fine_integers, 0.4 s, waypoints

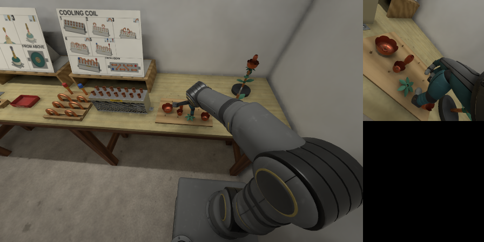R 449 149 77, 0 0 -100, 100 0 0, 25, tips 13 13 91, 13 65 91, 5 36 63. Camera 14 165 547, 61 5 -79, 8 -100 0
44902,14862,7688,22241,22156,57,2492,1316,1335,9052,1332,6533,9125,501,3641,6270

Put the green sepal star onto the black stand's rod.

44770,15496,749,22286,22176,-27,2521,1322,1338,9055,1323,6493,9131,502,3642,6294
